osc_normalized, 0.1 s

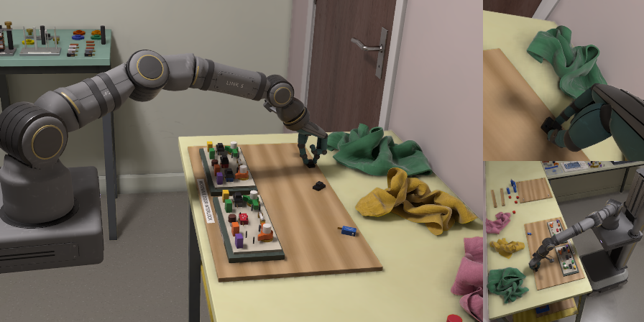R 690 187 26, 0 0 -100, 100 6 0, 4, tips 13 27 104, 13 49 106, 5 37 62. Base. Camera 169 -1134 676, 23 88 -43, 97 -23 4

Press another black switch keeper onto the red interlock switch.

[0.000, 0.000, 0.000, 0.000, 0.000, 0.000, 1.00, 0.000, 0.000, 0.000, -0.001, -0.007, -0.010, 0.000, 0.000, 0.000, 0.000, 0.000, 0.000]
